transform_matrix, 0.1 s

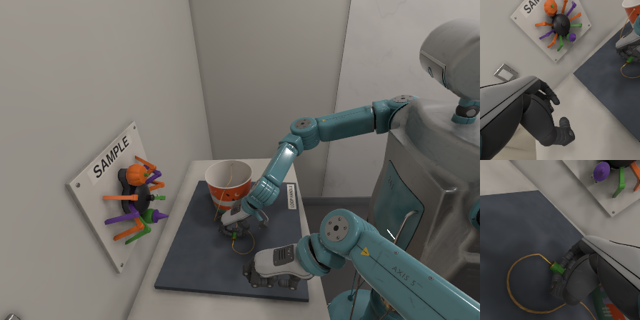R 594 -15 17, 1 -1 -100, 100 -1 1, 0, tips 18 33 107, 18 58 108, 6 37 95. L 468 250 191, 10 0 -99, -99 0 -10, 18, tips 17 -24 106, 17 -71 108, 6 -44 74. Base. Camera 463 533 686, 14 -83 -54, -99 -12 -7
right matrix: 0.007 1.000 0.008 0.594 1.000 -0.006 -0.005 -0.015 -0.005 0.008 -1.000 0.017; gripper: 0.000; thumb: 0.018 0.033 0.107; index: 0.018 0.058 0.108; middle: 0.006 0.037 0.095
left matrix: -0.003 -0.995 0.102 0.468 -1.000 0.003 -0.003 0.250 0.002 -0.102 -0.995 0.191; gripper: 0.018; thumb: 0.017 -0.024 0.106; index: 0.017 -0.071 0.108; middle: 0.006 -0.044 0.074
base: 0.000 0.000 0.000

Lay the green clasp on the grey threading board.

right thumb: 0.019 0.043 0.101; index: 0.021 0.046 0.100; middle: 0.006 0.038 0.089
left thumb: 0.017 -0.024 0.107
